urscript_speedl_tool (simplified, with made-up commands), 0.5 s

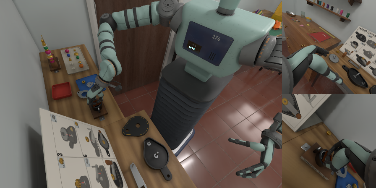R -175 558 407, 0 100 0, -87 1 -49, 0, tips 14 32 90, 16 46 92, 5 37 58. L 341 447 142, -88 45 12, 4 -19 98, 81, tips 13 10 103, 18 -89 104, 3 -89 105. Base. Camera 601, 6 76 65, 100 -8 0

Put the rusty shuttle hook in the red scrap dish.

right: speedl(in_tool([-0.017, 0.011, -0.053, 0.00, 0.00, -0.09]), a=5)
right: rq_move(255)
right: set_thumb([0.000, 0.000, 0.000])
right: set_index([0.000, 0.000, 0.000])
right: set_middle([0.000, 0.000, 0.000])
left: speedl(in_tool([0.000, 0.000, 0.000, 0.00, 0.00, 0.00]), a=5)
left: rq_move(0)
left: set_thumb([0.000, 0.000, 0.000])
left: set_index([0.000, 0.000, 0.000])
left: set_middle([0.000, 0.000, 0.000])
set_base([0.000, 0.000, 0.000])
